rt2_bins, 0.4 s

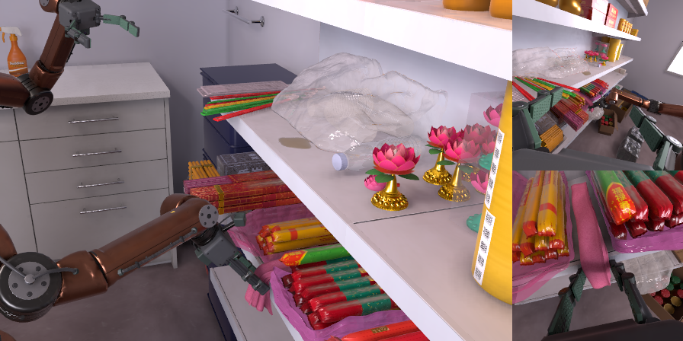R 763 -246 756, 64 0 -77, 0 -100 0, 55. L 514 175 1263, 50 -81 -30, -86 -50 -7, 138. Camera 412 -1279 1491, 29 87 -39, 95 -31 1

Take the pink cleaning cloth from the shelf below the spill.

0 128 128 128 128 128 129 227 128 128 128 128 128 128 0
